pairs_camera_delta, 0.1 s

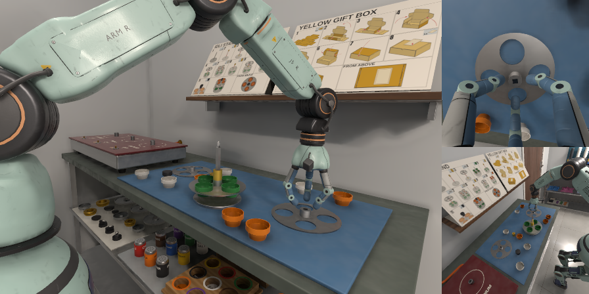R 225 139 621, -3 98 17, -59 -15 79, 42, tips 0 -29 147, 26 15 147, -25 15 147. Base. Camera 291, 2 -99 -17

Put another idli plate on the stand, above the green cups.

position x=+0 y=+2 z=+1 rotation rx=+0.0 ry=+0.3 rz=-0.3 grip=-1 thumb thumb_x=+0 thumb_y=+0 thumb_z=+0 index index_x=+0 index_y=+0 index_z=+0 middle middle_x=+1 middle_y=+0 middle_z=+0 | base forward=+0 left=+0 turn_left=+0.0
